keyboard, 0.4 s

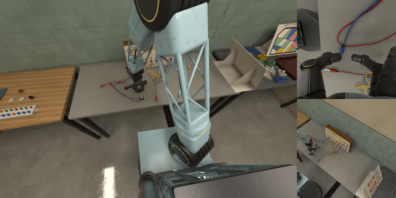R -68 727 499, 5 100 6, -30 -5 95, 26, tips 0 -26 158, 30 125 157, 0 24 160, -30 122 159. Base. Camera 781, 0 85 53, 100 0 0

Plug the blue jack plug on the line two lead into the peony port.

> d2 f12 s5 e1 x1
